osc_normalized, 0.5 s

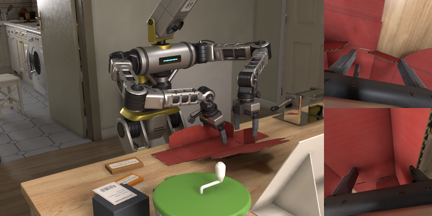R 372 50 790, -5 33 -94, -100 3 6, 93. L 473 119 837, 3 0 -100, 100 -3 3, 94. Base. Camera 1569 -971 1397, -81 51 -29, 54 84 -3

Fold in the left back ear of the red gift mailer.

[0.000, 0.000, 0.000, 0.000, 0.000, 0.000, -0.71, -0.214, 0.007, 0.089, -0.005, -0.010, 0.003, -0.63, 0.000, 0.000, 0.000]
